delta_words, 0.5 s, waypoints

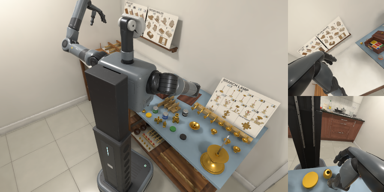R 41 905 989, 6 93 -37, -99 0 -14, 50, tips 17 14 123, 27 80 125, 6 80 125, -13 40 67. L -340 380 1349, 0 100 0, -69 1 -72, 96, tips 17 13 122, 29 -106 123, 6 -107 125, -18 -107 121. Base. Camera 966, 3 63 77, 100 -5 0

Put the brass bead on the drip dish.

R right 1 down 27 near 19 tipaway 0t500500501i500500500m500500500r500501500 L right 0 tipaway 0 B500500500
